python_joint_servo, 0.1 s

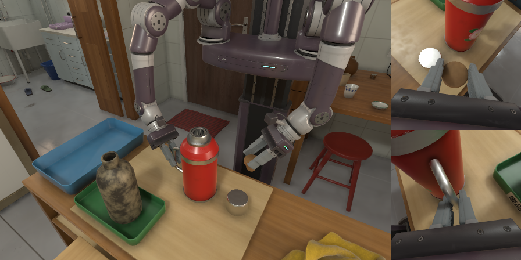R joints 13 64 38 73 90 48 9, 459 -109 95, 24 71 -67, 95 -32 -1, 15. L joints 15 20 84 76 112 45 -2, 375 120 150, 41 -57 -71, -82 -58 -1, 45. Torso joints 902. Base. Camera 902 267 627, -68 -45 -57, -54 84 -2
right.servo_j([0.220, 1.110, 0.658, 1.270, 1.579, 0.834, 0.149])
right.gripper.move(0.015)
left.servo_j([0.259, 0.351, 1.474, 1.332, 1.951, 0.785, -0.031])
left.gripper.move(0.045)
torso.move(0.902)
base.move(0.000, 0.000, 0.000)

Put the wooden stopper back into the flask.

right.servo_j([0.220, 1.108, 0.658, 1.272, 1.581, 0.832, 0.149])
right.gripper.move(0.000)
left.servo_j([0.264, 0.142, 1.394, 1.549, 1.865, 0.767, 0.075])
left.gripper.move(0.036)
